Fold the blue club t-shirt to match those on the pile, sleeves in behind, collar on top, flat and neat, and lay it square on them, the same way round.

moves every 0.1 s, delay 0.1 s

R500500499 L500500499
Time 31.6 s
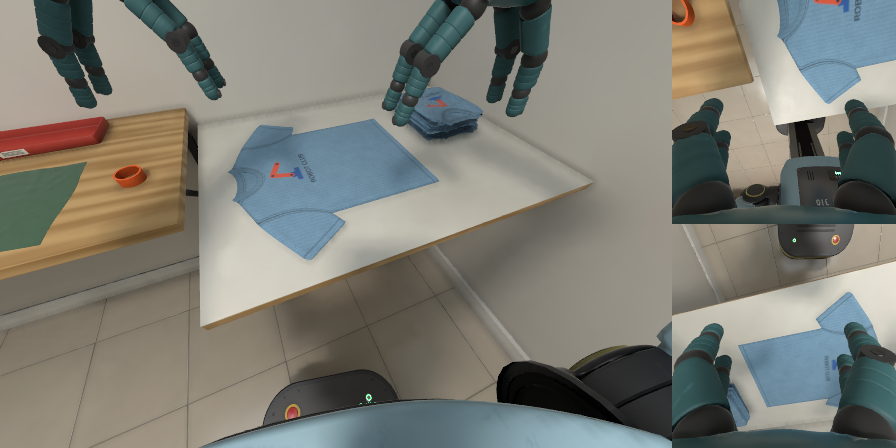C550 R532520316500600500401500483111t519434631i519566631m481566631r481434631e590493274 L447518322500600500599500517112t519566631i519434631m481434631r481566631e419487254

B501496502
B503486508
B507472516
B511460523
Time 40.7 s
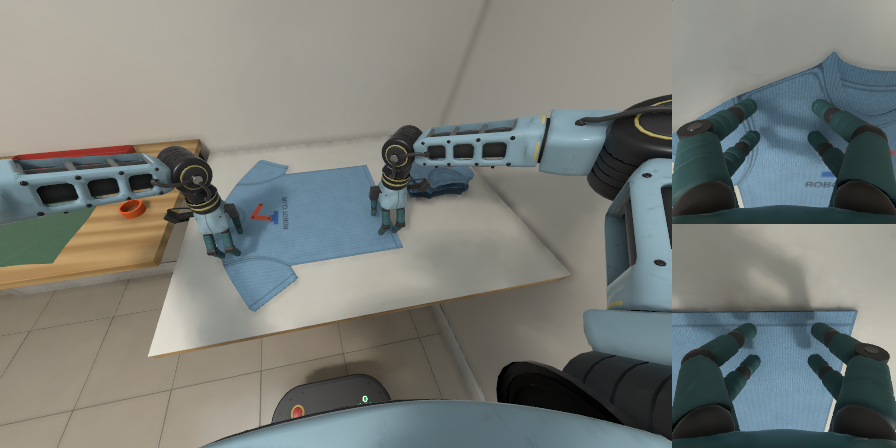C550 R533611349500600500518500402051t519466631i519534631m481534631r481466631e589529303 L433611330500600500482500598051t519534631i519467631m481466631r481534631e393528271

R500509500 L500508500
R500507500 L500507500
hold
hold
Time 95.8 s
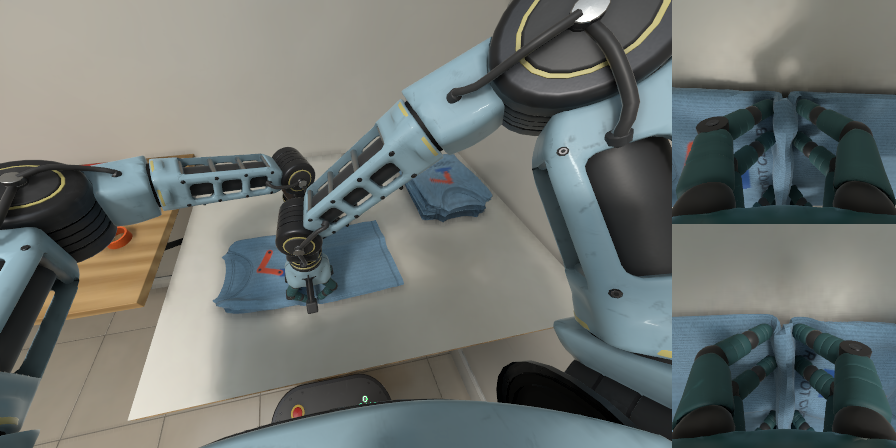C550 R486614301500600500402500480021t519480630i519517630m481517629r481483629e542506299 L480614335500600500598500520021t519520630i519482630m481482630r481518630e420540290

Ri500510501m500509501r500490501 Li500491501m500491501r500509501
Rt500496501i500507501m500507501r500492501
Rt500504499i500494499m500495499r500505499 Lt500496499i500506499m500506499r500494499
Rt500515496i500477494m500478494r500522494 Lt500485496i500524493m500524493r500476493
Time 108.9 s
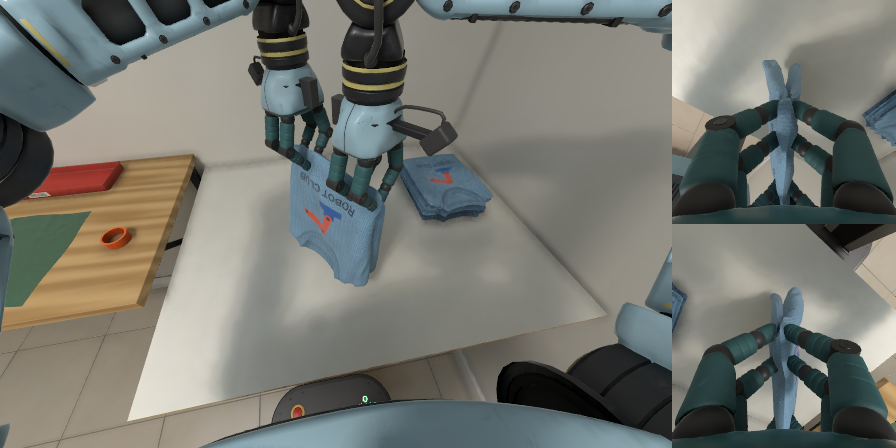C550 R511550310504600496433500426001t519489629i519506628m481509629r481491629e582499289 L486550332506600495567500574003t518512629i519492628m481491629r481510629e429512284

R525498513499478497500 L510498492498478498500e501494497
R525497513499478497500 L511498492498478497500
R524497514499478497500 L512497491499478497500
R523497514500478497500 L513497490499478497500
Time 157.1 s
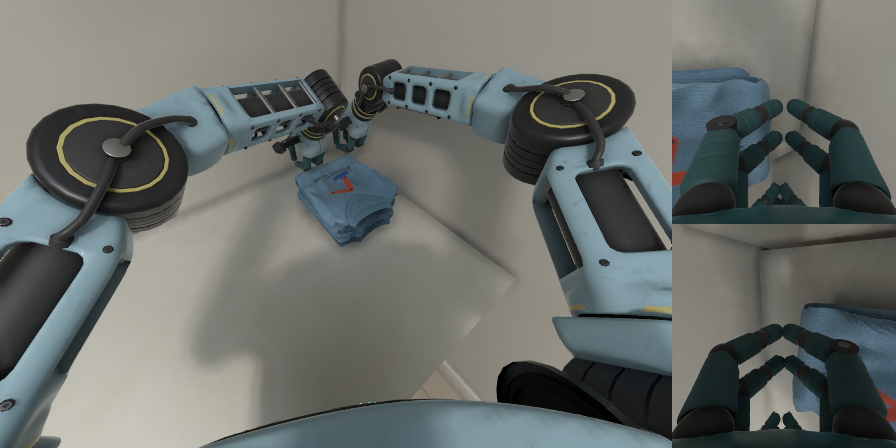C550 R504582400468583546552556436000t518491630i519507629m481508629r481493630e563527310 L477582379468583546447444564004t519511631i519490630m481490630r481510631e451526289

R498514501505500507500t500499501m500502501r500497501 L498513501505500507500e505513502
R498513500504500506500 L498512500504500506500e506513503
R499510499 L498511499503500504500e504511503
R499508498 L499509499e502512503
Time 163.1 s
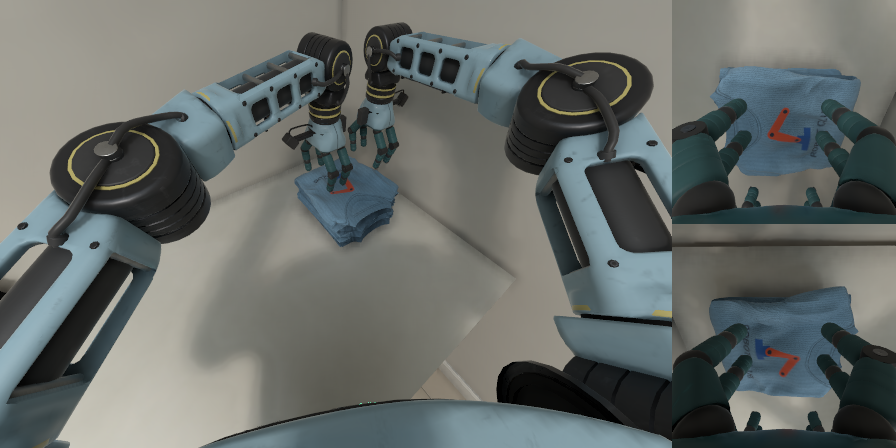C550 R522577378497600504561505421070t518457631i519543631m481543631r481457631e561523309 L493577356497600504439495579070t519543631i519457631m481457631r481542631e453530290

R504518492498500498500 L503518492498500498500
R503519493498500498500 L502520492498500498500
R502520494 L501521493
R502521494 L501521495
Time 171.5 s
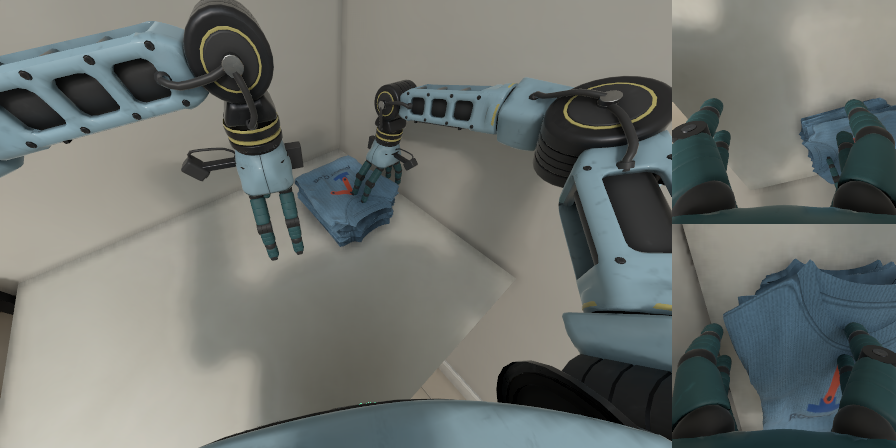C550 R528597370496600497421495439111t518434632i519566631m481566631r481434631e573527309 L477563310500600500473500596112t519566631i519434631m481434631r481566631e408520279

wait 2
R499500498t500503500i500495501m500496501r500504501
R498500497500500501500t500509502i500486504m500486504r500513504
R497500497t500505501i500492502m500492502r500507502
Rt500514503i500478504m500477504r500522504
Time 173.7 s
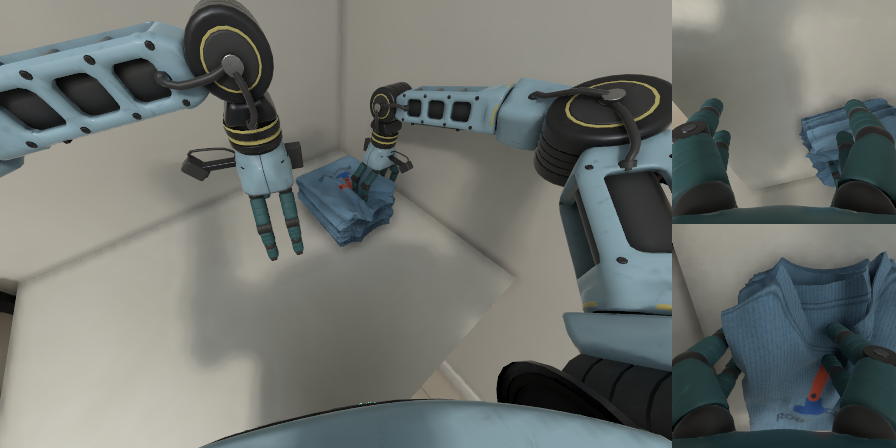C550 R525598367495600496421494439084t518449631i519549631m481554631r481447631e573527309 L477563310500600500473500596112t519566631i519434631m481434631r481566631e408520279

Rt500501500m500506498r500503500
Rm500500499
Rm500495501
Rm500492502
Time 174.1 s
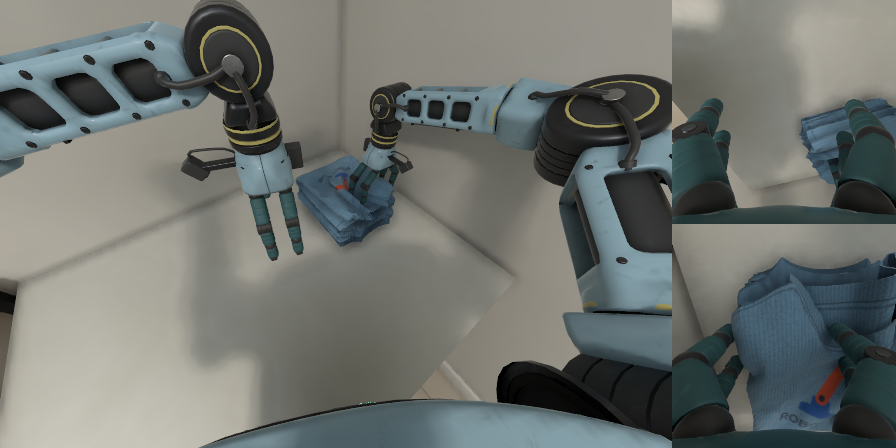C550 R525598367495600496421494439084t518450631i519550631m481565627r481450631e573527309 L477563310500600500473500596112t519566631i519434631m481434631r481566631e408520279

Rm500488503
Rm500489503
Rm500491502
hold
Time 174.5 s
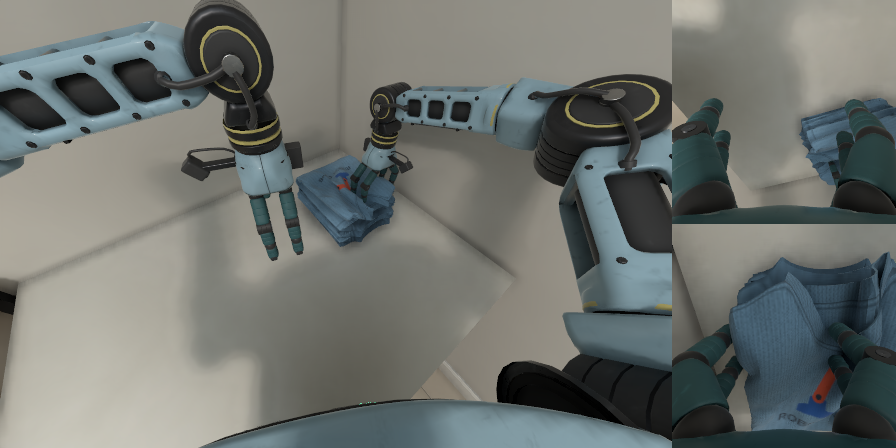C550 R525598367495600496421494439084t518450631i519550631m481554630r481450631e573527309 L477563310500600500473500596112t519566631i519434631m481434631r481566631e408520279

hold
Rm500497500
L500500500t500492500i500508500m500507500r500493500
L503503505500498500500t500488500i500512500m500512500r500488500
L506506511500496500500t500488500i500512500m500511500r500489500
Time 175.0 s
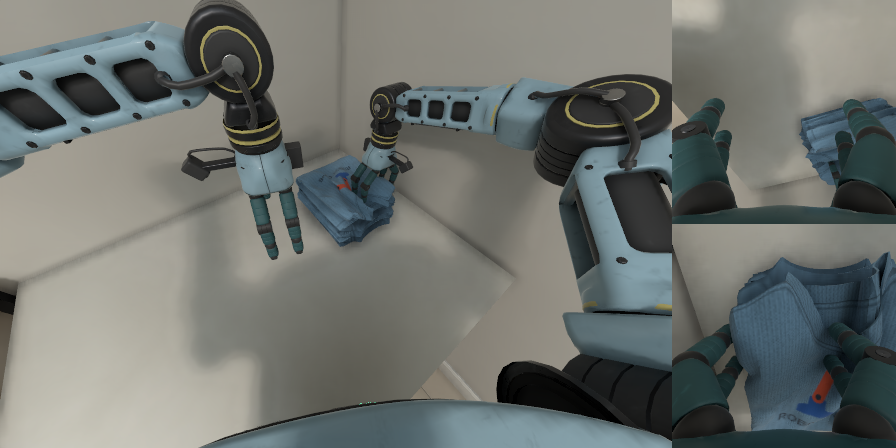C550 R525598367495600496421494439084t518450631i519550631m481550631r481450631e573527309 L477563311500600500473500596108t519562631i519438631m481437632r481562632e408520279

Rm500498501 L509509516500494500500t500489500i500511500m500511500r500489500
L510510519500493500500t500488500i500511500m500511500r500489500
L511511521500493500500t500488500i500511500m500511500r500489500
L511512522501492500500t500489500i500511500m500510500r500489500
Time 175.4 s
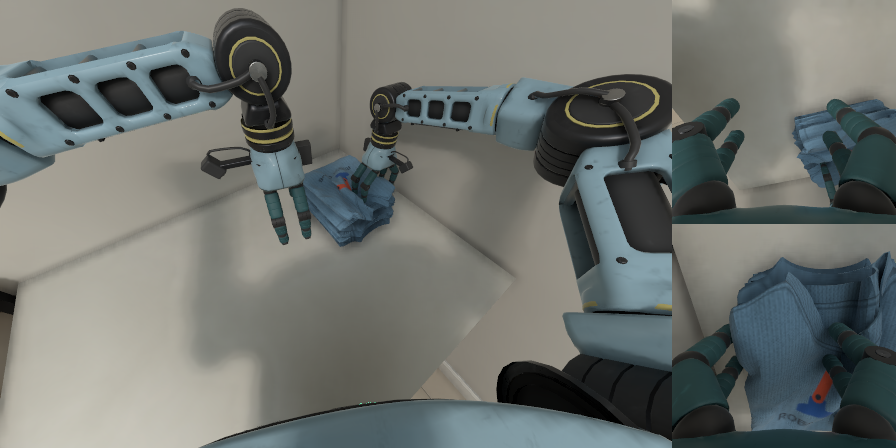C550 R525598367495600496421494439084t518450631i519550631m481549631r481450631e573527309 L480566316500600499466501594079t519546631i519451631m481451632r481549632e411521281

Rm500499500 L512512523501492500500t500495500i500511500m500510500r500490500
L513513524501492500500t500495500i500504500m500510500r500491500
L513513524501491500500t500496500i500505500m500504500r500496500
Rm500500499 L513513525501491500500i500504500m500504500r500496500
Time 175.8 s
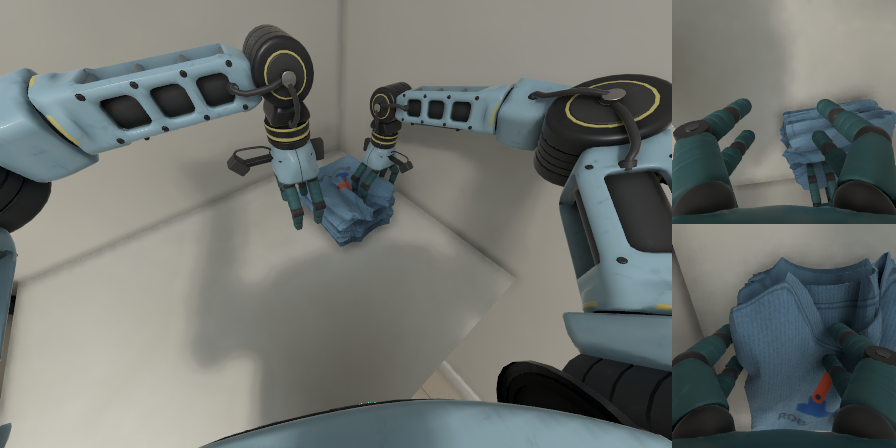C550 R525598367495600496421494439084t518450631i519550631m481549631r481450631e573527309 L484570324500600499458501591061t519538631i519461631m481462632r481538632e418523285

Rm500501500 L513513525501491500500t500496499i500508499m500506499r500494499
L513514525501491500500t500490498i500517497m500517497r500483497
L513514525501491500500t500499500i500501500m500501500r500500499
L513513525501491500500t500503500i500496500r500504500
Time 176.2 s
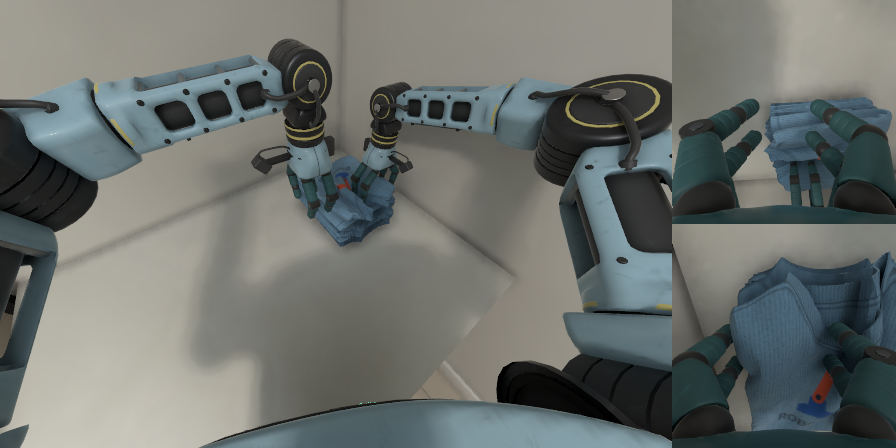C550 R525598367495600496421494439084t518450631i519550631m481550631r481450631e573527309 L488575333500600499448501586042t519530630i519472630m481472630r481528630e425525288

L513512524501492500500t500505501i500492501
L512512523501492500500m500496500
L512511522502492499500
Rm500499500 L511511521502493499500
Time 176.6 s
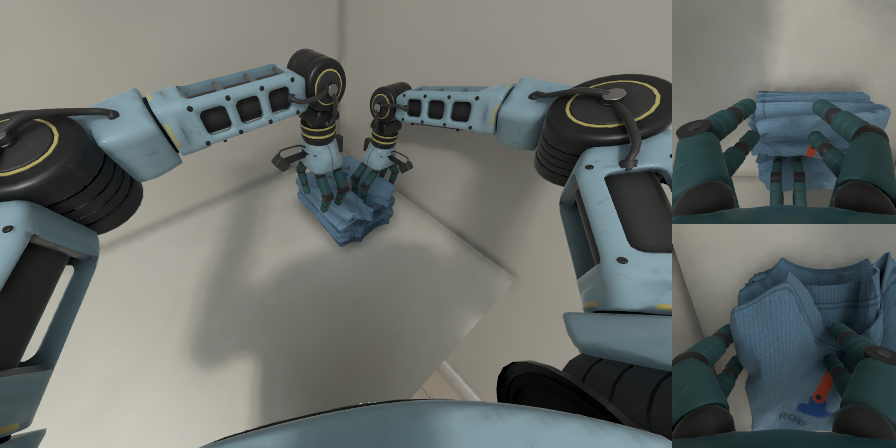C550 R525598367495600496421494439084t518450631i519550631m481550631r481450631e573527309 L492579341499600499440501580053t519535631i519465631m481466631r481534631e435528291

L510511520501493500500
L508510517501494500500
L506509511
L503508505
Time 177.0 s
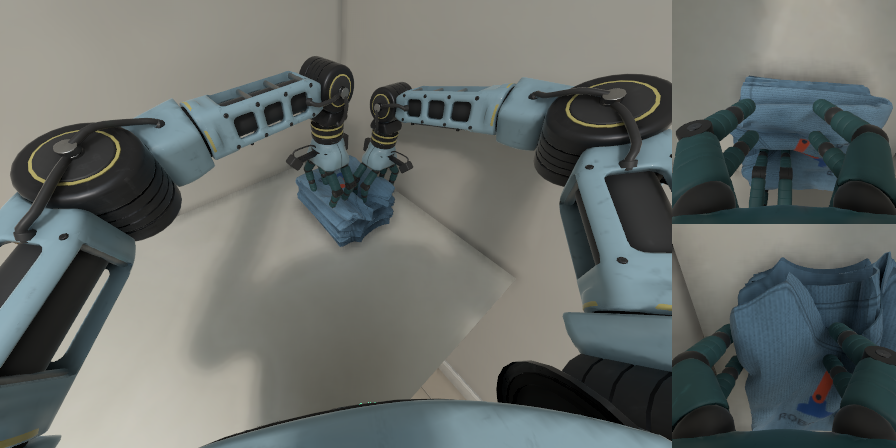C550 R525598367495600496421494439084t518450631i519550631m481550631r481450631e572527308 L496583348500600499434501575054t519535631i519465631m481465631r481535631e444531291

L502509502
L501511500
L501514500
L501515500
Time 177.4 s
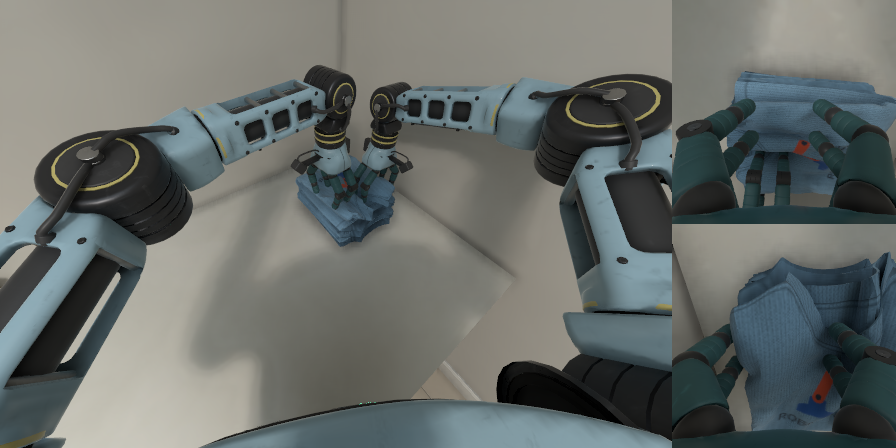C550 R525598367495600496421494439084t518450631i519550631m481550631r481450631e573527309 L497586349500600500434500575054t519535631i519465631m481465631r481535631e446533292

L501515500
L501515500
L501515500
L501514500
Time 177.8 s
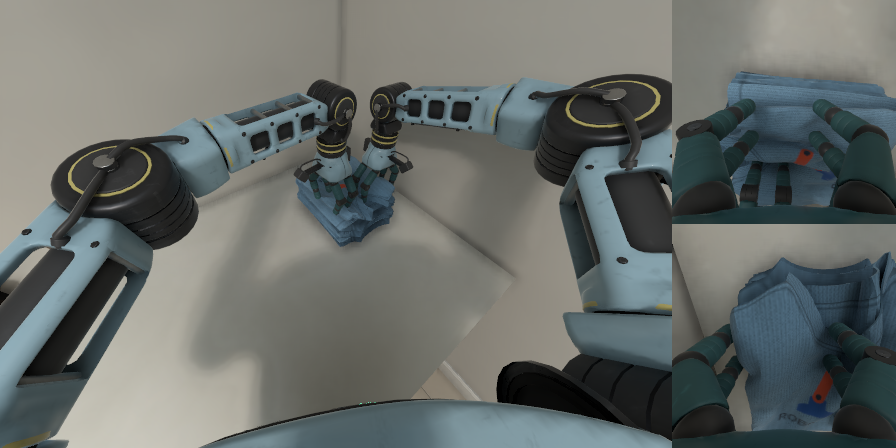C550 R525598367495600496421494439084t518450631i519550631m481550631r481450631e572527309 L497592350500600500434500575054t519535631i519465631m481465631r481535631e447536292

L501511499
L500509499
hold
Rm500500499
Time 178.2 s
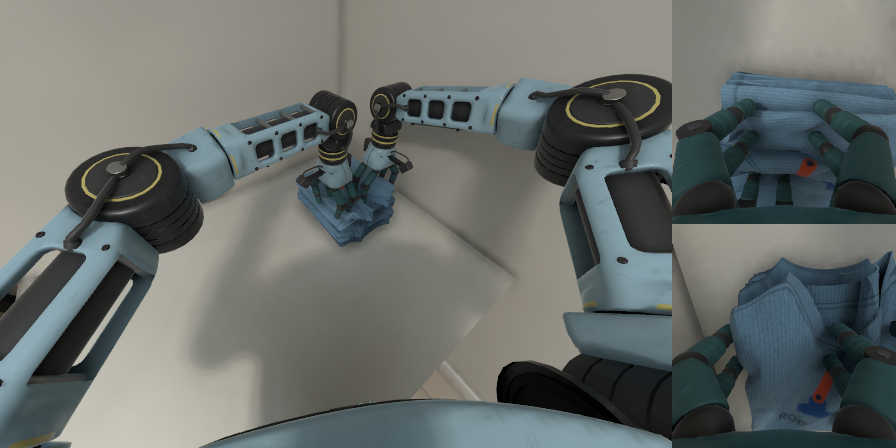C550 R525598367495600496421494439084t518450631i519550631m481550631r481450631e572527309 L498596350500600500434500575054t519535631i519465631m481465631r481535631e447538292

hold
hold
L498500499500501500500
Rm500500501 L497500498500502500500
L495499498500503500500
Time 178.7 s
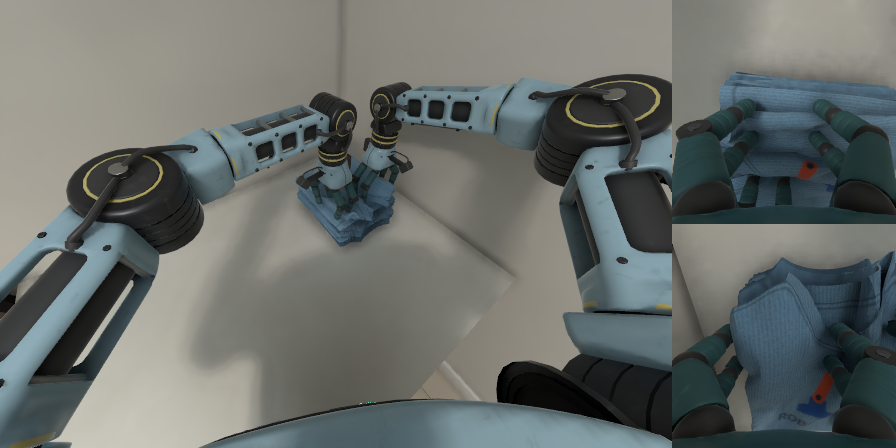C550 R525598367495600496421494439084t518450631i519550631m481550630r481450631e572527309 L498596350500600500434500575054t519535631i519465631m481465631r481535631e447538292

L494499497500504500500
L494499497500505500500
L494500497500506500500
L493500498500506500500
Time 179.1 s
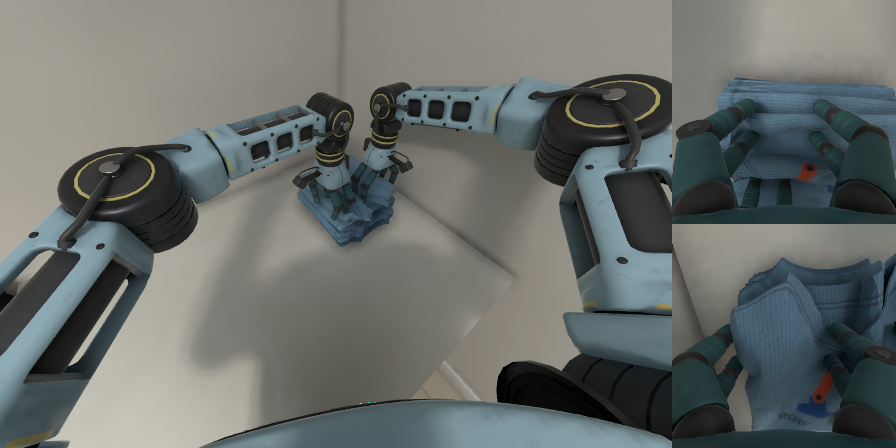C550 R525598367495600496421494439084t518450631i519550631m481550631r481450631e572527309 L496596350500600500438500578054t519535631i519465631m481465631r481535631e445538292

L493500497500506500500
L493499497500506500500
L494499497500505500500
L495499498500505500500
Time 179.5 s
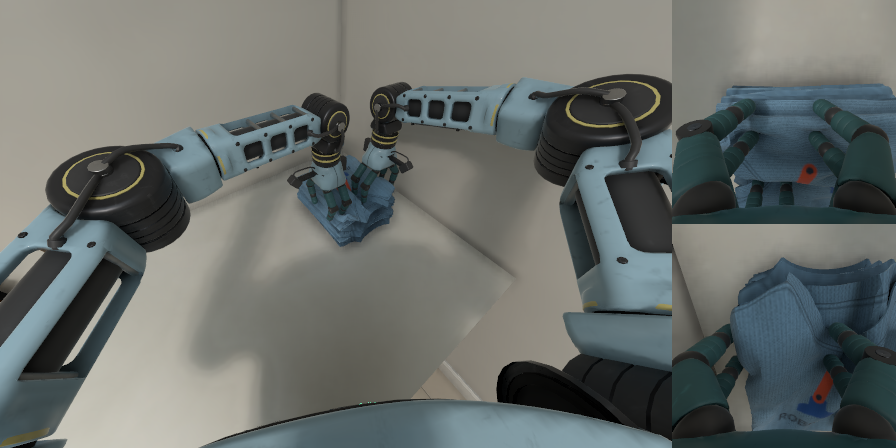C550 R525598367495600496421494439084t518450631i519550631m481550631r481450631e572527309 L494596349500600500444500583054t519535631i519465631m481465631r481535631e443538293

Rm500499500 L495500498500504500500
hold
hold
hold
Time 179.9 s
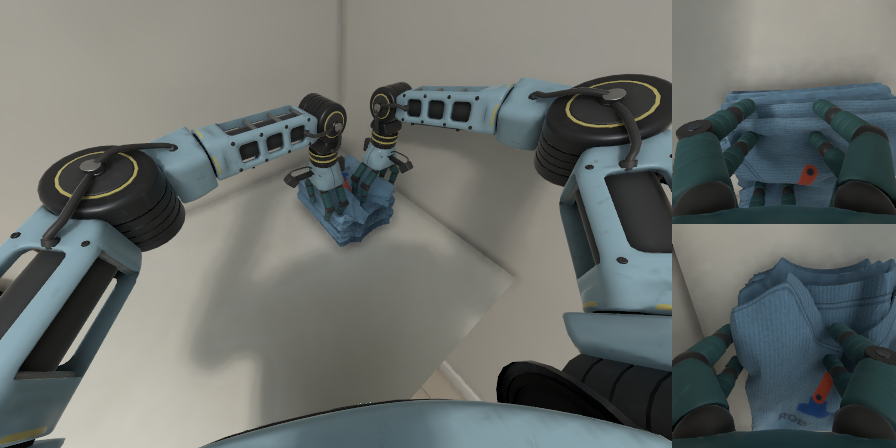C550 R525598367495600496421494439084t518450631i519550631m481550631r481450631e573527309 L493596349500600500447500585054t519535631i519465631m481465631r481535631e441538293

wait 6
Lr500501501
hold
hold
hold
Lm500499500
hold
L498499498
L497499498r500500499
L496499497500501500500
L495500497
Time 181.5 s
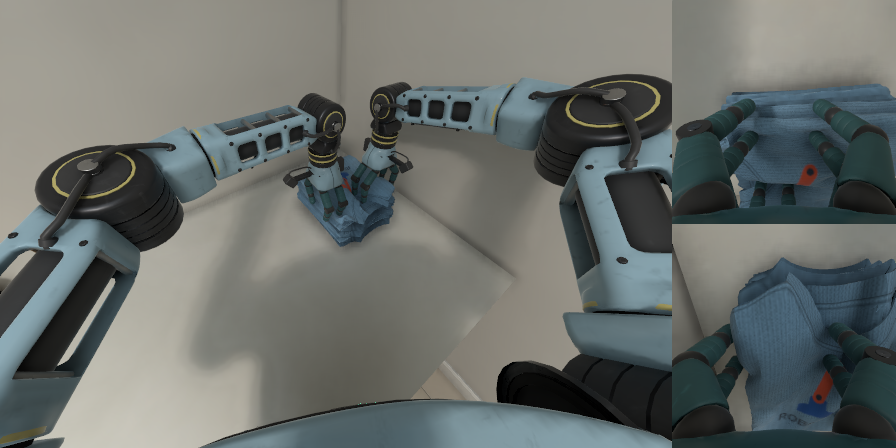C550 R525598367495600496421494439084t518450631i519550631m481550631r481450631e572527309 L493596349500600500447500585054t519535631i519465631m481465631r481535631e441537293

L495500496
L494500496
L494499497
L494499497500501500500
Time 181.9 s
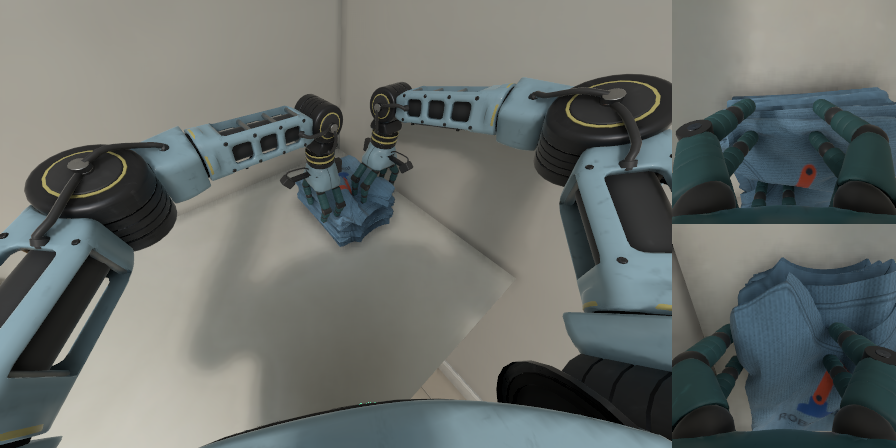C550 R525598367495600496421494439084t518450631i519550631m481550631r481450631e572527309 L491596348500600500448500585054t519535631i519465631m481465631r481535631e439537293

Rm500500499 L495499497
L495499497m500501500
hold
hold
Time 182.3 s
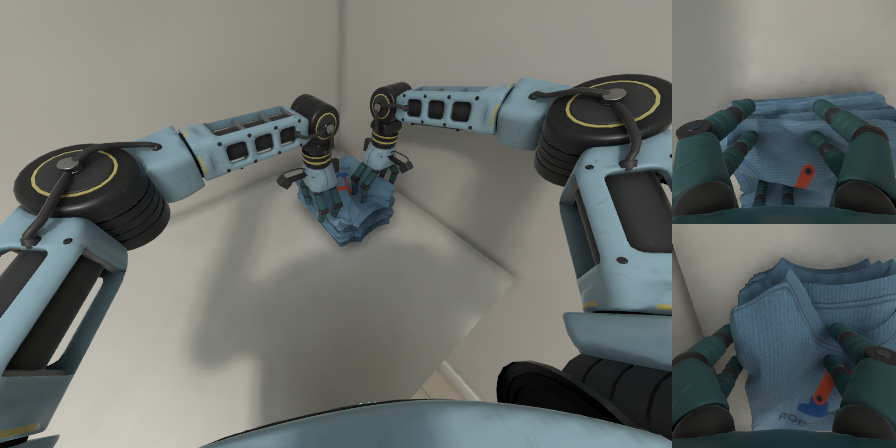C550 R525598367495600496421494439084t518450631i519550631m481550630r481450631e573527309 L490596348500600500449500586054t519535631i519465631m481465631r481535631e437537292

Rm500500501 L499500498
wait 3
R499498499499500502500
R500497499497500504500
R501496500496500506500
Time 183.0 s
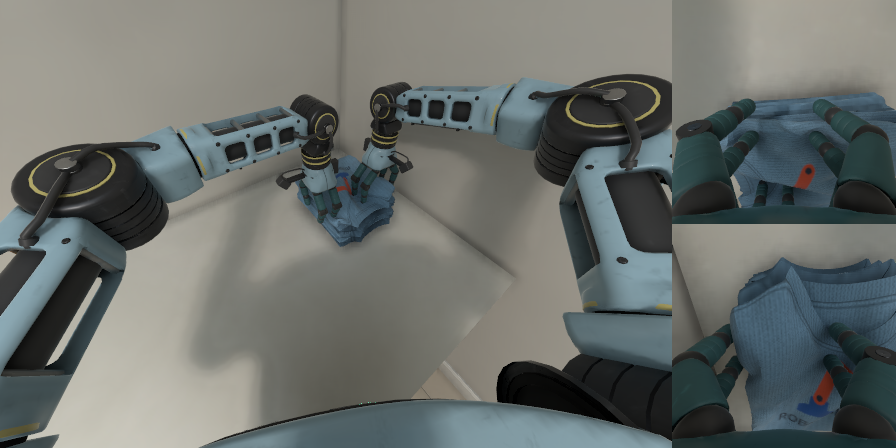C550 R525597367495600496421493439084t518450631i519550631m481550631r481450631e573527309 L490596348500600500449500586054t519535631i519465631m481465631r481535631e436537292

R502496500495500507500
R503497501496500506500
R504497502496500505500
R506498503
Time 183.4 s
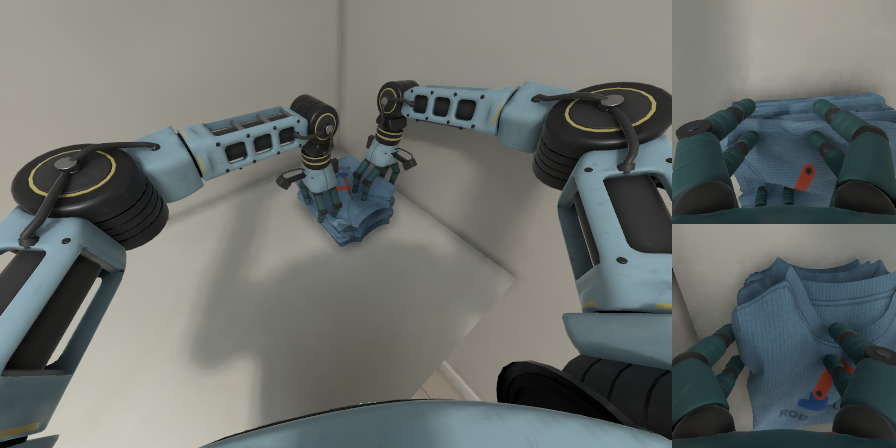C550 R526596368488599491422485439084t518450631i519550631m481550631r481450631e574529309 L490596348500600500449500586054t519535631i519465631m481465631r481535631e436537292

R507499504 L499499499
R507498504 L499495499
R506496504 L499490498
R505492503 L499483498
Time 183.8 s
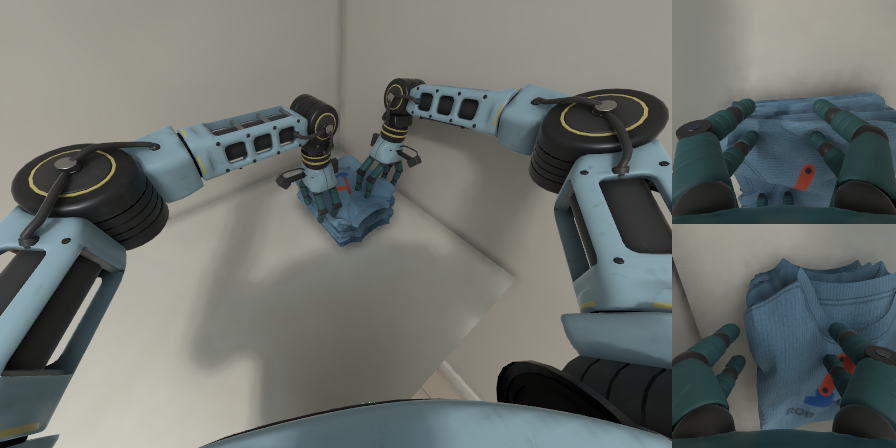C550 R528596369485598489422481440084t518450631i519550631m481550631r481450631e574530309 L490596348500600500449500586054t519535631i519465631m481465631r481535631e436537292

R504487502501500499500 L499478498
R502481500502500497500 L500474499
R500476499503500496500 L500471499
R498471497504500495500 L500469499
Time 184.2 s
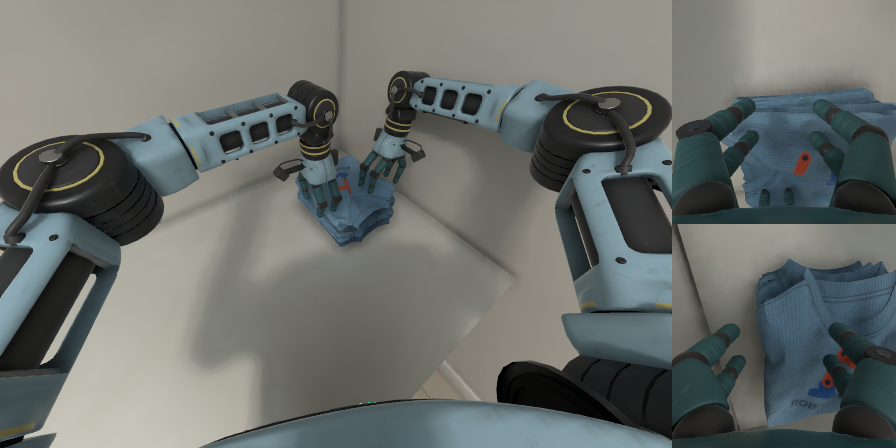C550 R529593370486598489422482440084t518450631i519550631m481550631r481450631e574529309 L490589348500600500449500586054t519535631i519465631m481465631r481535631e437534292

R497466497504500495500 L499468498
R495463495504500495500 L499467498
R494461495503500495500 L499468498
R495463495503500496500 L499471499
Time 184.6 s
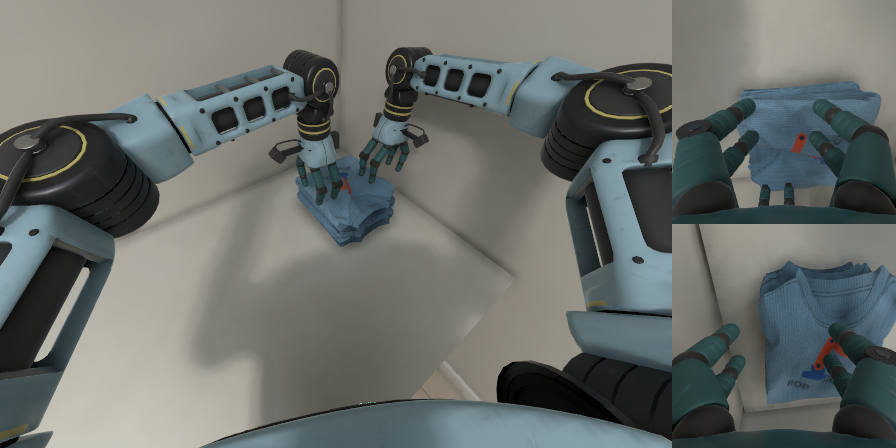C550 R529582370491599494422489439084t518450631i519550631m481550631r481450631e573523307 L490579348500600500449500586054t519535631i519465631m481465631r481535631e438529291

R495466496502500496500 L499474499
R496472496 L499478499
R497479497 L499482498
R498487498 L499489498
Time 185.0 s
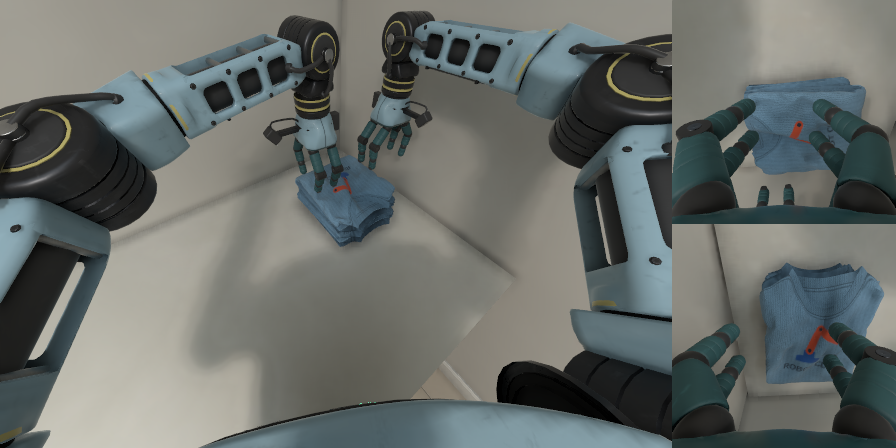C550 R528571369496600497421495439084t518450631i519550631m481550631r481450631e571518306 L490570348500600500449500586054t519535631i519465631m481465631r481535631e440526290

hold
hold
hold
hold
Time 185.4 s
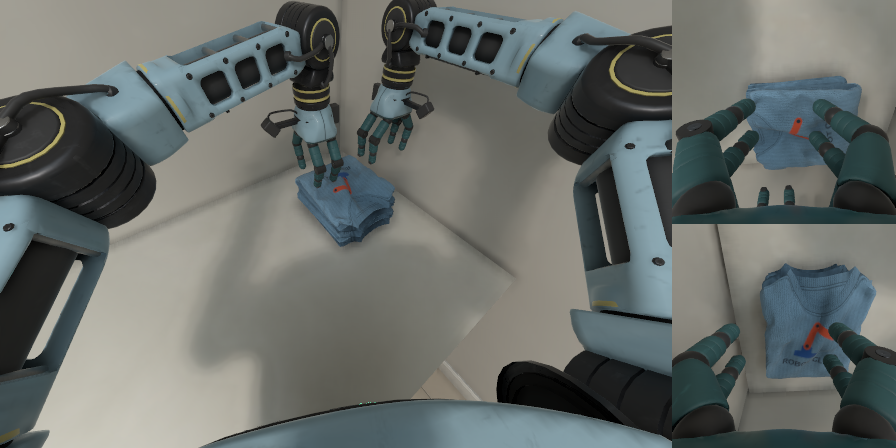C550 R527568369496600497421495439084t518450631i519550631m481550631r481450631e570517306 L490567348500600500449500586054t519535631i519465631m481465631r481535631e441525290

R496504499501501500500 L498499496t500512500i500488500m500488500r500512500
R492509499501503499500 L497498494t500524500i500476500m500476500r500524500
R488514500501505499500 L496497491t500528500i500471500m500470500r500529500
R486516501501506499500 L495497489500501500500
R485518501501506499500 L495497487t500510499i500488499
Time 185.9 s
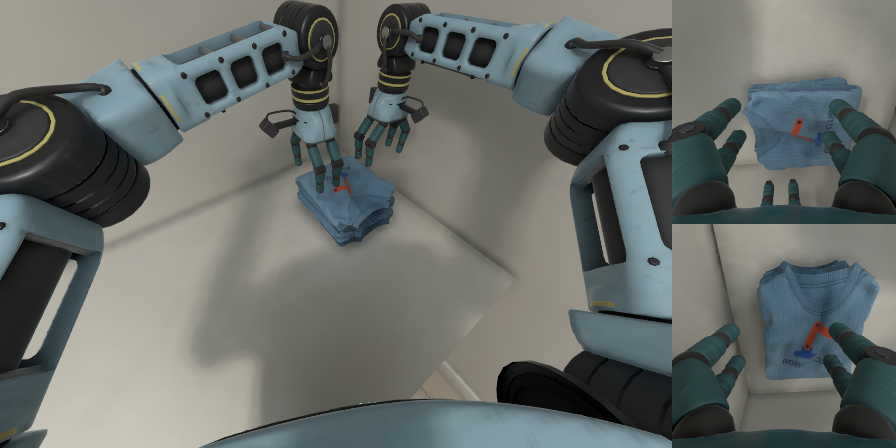C550 R525570369497600497419496441084t518450631i519550631m481550631r481450631e569518306 L489567346500600500449500586094t519556632i519446632m481446632r481554632e439524290

R484519501501507499500 L494497486500501500500
R484519501501507499500 L494497485
R484519502501507499500 L493496484500501500500
R485519501501506498500 L493496483500502500500
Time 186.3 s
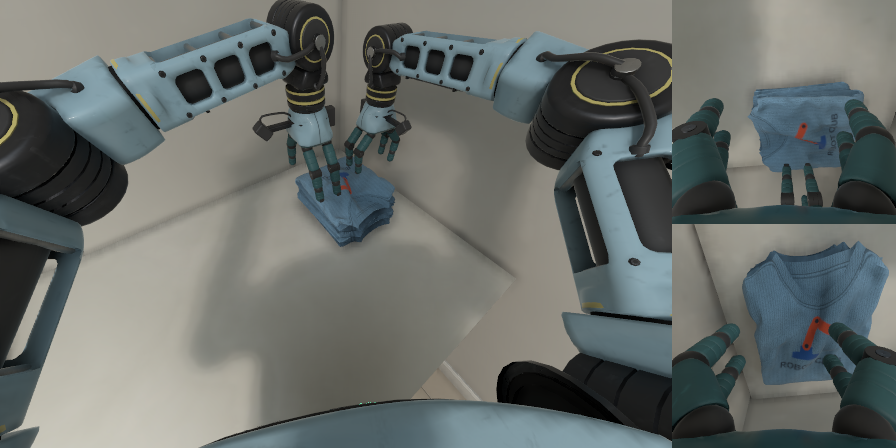C550 R520577370498600498415497447084t518450631i519550631m481550631r481450631e565520308 L488566342500600500450500586112t519566631i519434631m481434631r481566631e434523289

R485518501501506498500 L493495482
R487517501501506499500 L493495482499502500500
R488515501501505499500 L492495481
R492512501 L493496481499502500500
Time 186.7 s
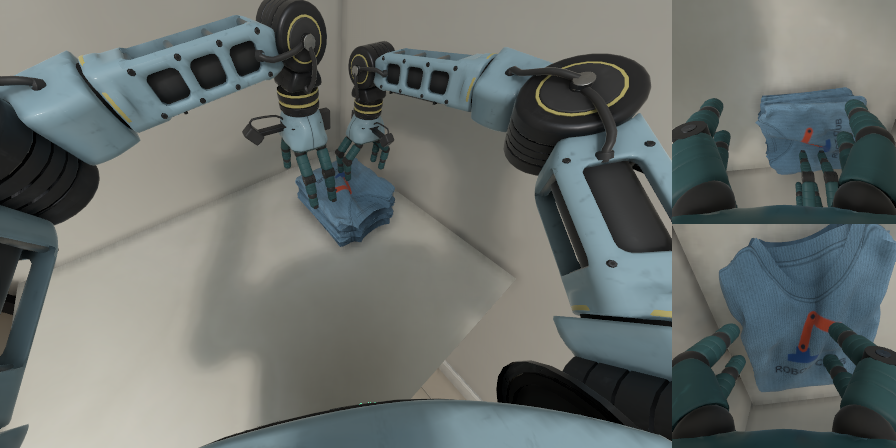C550 R516583371500600499411499454084t518450631i519550631m481550631r481450631e561523309 L486565337500600501451499587112t519566631i519434631m481434631r481566631e428522288

R496509500 L493496481
R499508499501501500500 L492495481
R500508498 L493495481500501500500
R500509498 L493495481500502500500
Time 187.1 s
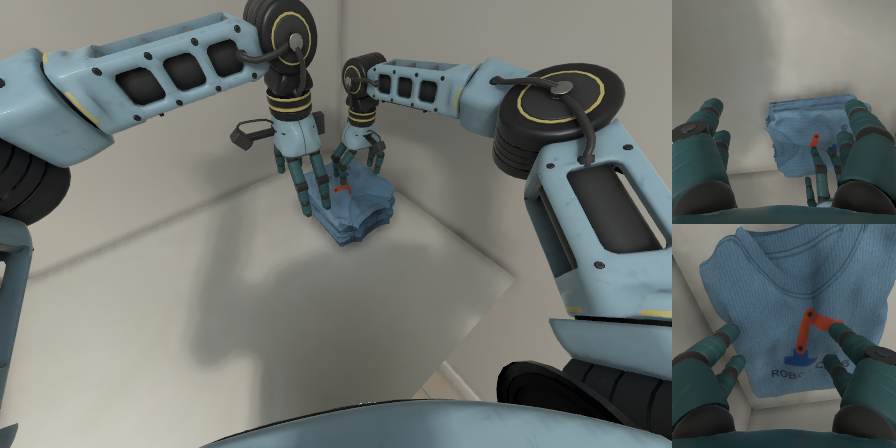C550 R514587372500600500410500456084t518450631i519550631m481550631r481450631e559525310 L483564331500600500453500588112t519566631i519434631m481434631r481566631e423521286

R500510498 L493496481
R500511499e496503501 L493496482
R500512499 L493496483499501500500
R500511499 L494496484
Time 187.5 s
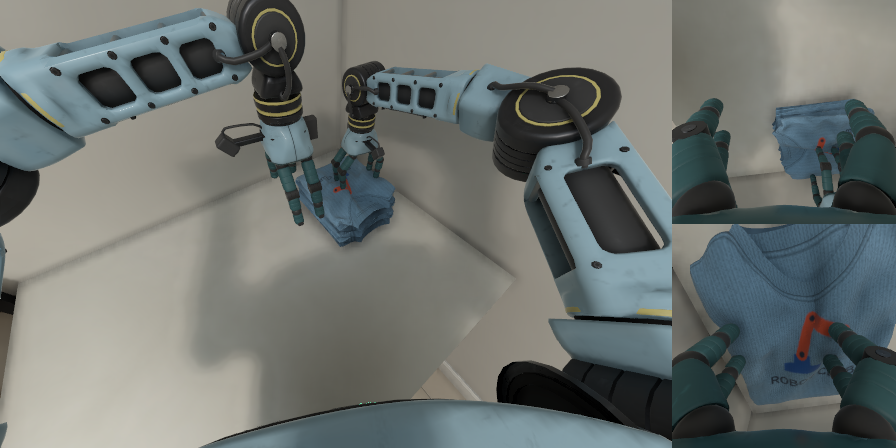C550 R514590372500600500410500457084t518450631i519550631m481550631r481450631e559526310 L481562325500600501454499589112t519566631i519434631m481434631r481566631e418520284

R500511498 L494496485499502500500
R500511498 L495497486
R500510499 L496497488
R500508499 L496497489500501500500
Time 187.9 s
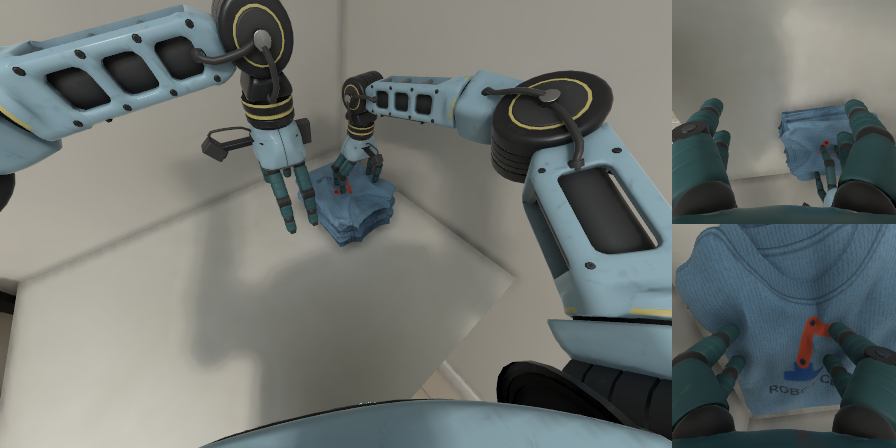C550 R514594372500600500410500457084t518450631i519550631m481550631r481450631e559527310 L479561320500600500456500590112t519566631i519434631m481434631r481566631e414519282

R500507499 L497497491
L498498494
hold
hold
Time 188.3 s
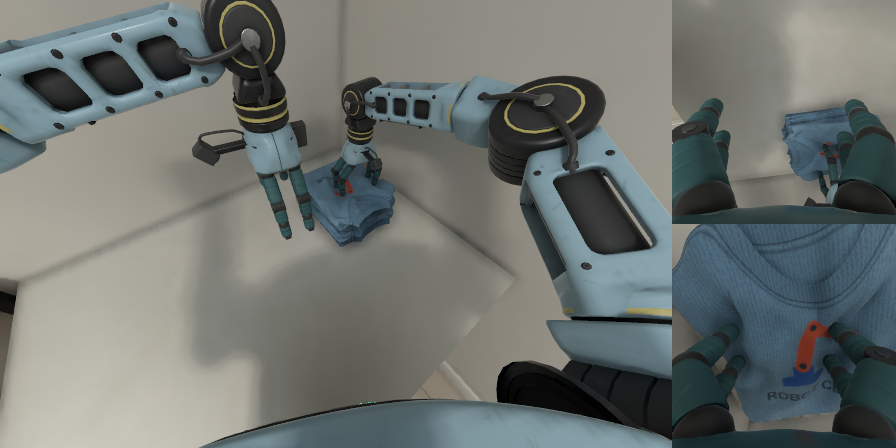C550 R514597372500600500410500457084t518450631i519550631m481550631r481450631e558528311 L478560318500600500456500590112t519566631i519434631m481434631r481566631e412519281

hold
L500500499
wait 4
Rr500499500
Rr500499501
hold
hold
Rt501500500i500499500
hold
hold
hold
Rm500499499r500500499
R501500499r500501499
R501493499t500500501
R501485499i500500501
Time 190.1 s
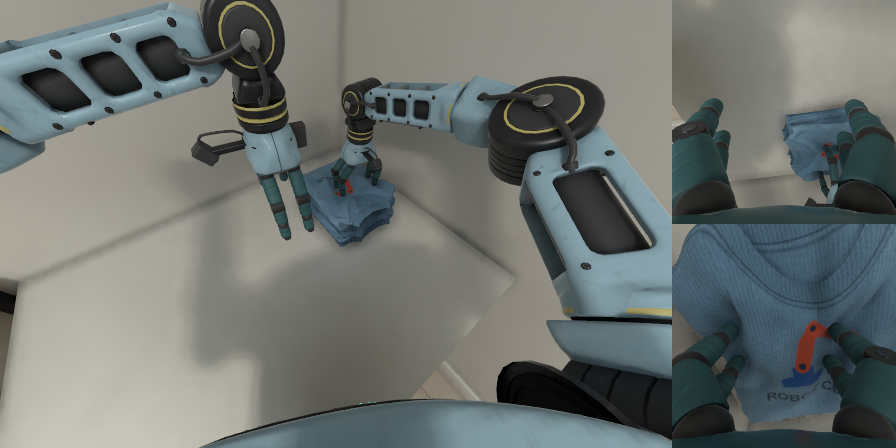C550 R514597372500600500410500456083t519450631i519550631m481550630r481450631e558528311 L478560317500600500456500590112t519566631i519434631m481434631r481566631e412519281

R501474498t499500500
R500466498m500501501
R500460498i500500499
R499457499
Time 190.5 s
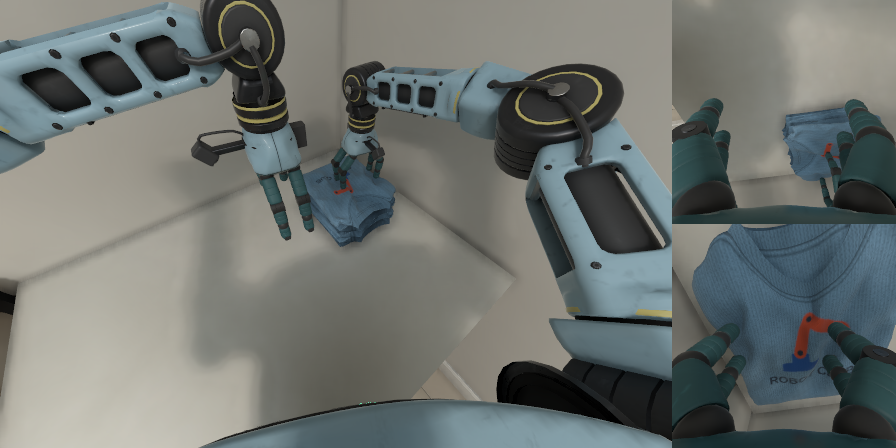C550 R514588372500600500410500457083t518450631i519550632m481550631r481450631e559525310 L478560317500600500456500590112t519566631i519434631m481434631r481566631e412519281

R500457499
R500460499
R500465498
R500471498
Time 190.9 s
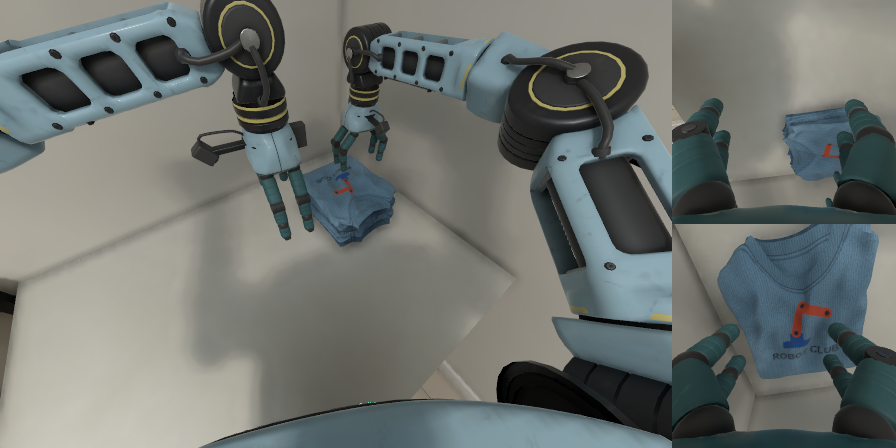C550 R514575372500600500410500457083t518450631i519550631m481550631r481450631e557520308 L478560317500600500456500590112t519566631i519434631m481434631r481566631e412519281

R500481498
hold
hold
hold
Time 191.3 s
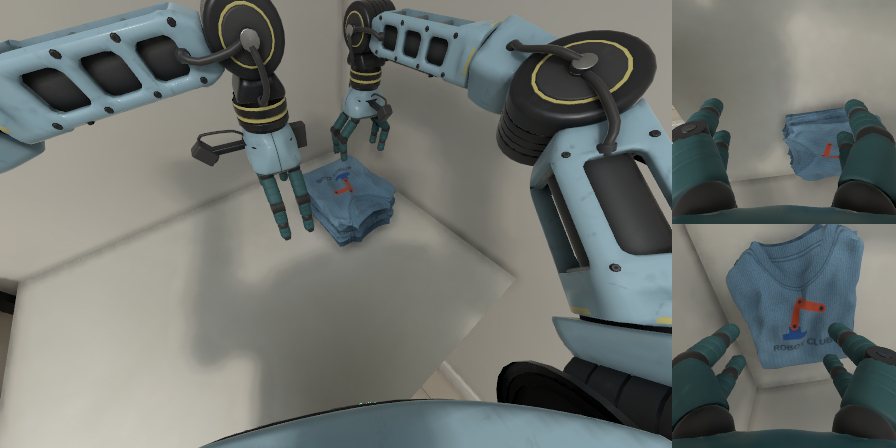C550 R514569372500600500410500457083t518450631i519550631m481550631r481450631e556518307 L478560317500600500456500590112t519566631i519434631m481434631r481566631e412519281

hold
R500498498t500488500i500512500m500511500r500488500
R500496498t500485500i500516500m500516499r500483500
R500493498t500487500m500514500
R500492499i500508500r500492500
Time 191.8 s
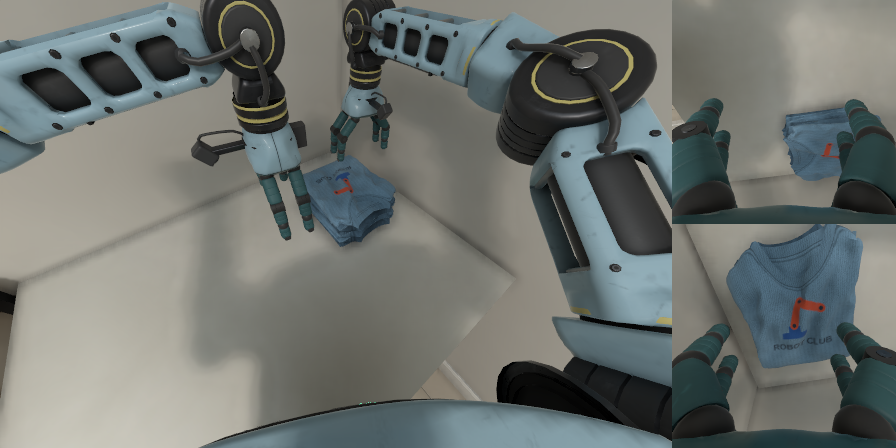C550 R514568372500600500410500457107t518438631i519561631m481561631r481439631e556518307 L478560317500600500456500590112t519566631i519434631m481434631r481566631e412519281

R501491499
R501490499
R501490498
R500490498
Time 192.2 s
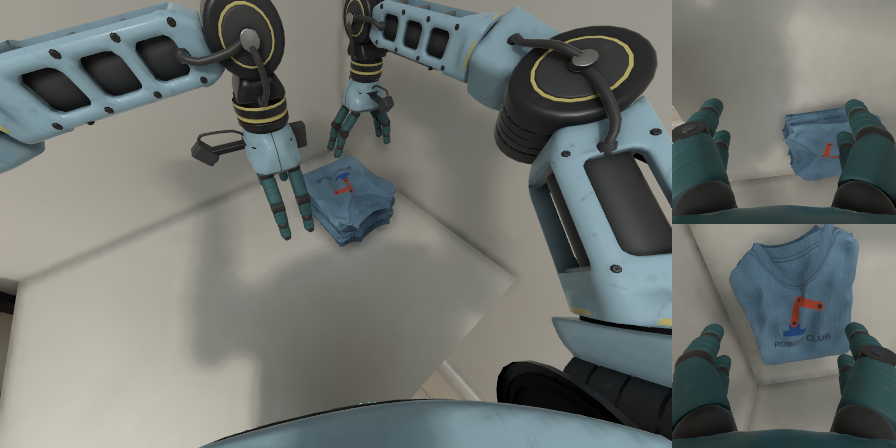C550 R514565372500600500410500457111t518434631i519566631m481566631r481434631e555518307 L478560317500600500456500590112t519566631i519434631m481434631r481566631e412519281

R500490498
R500490498
R500492498
R500494498
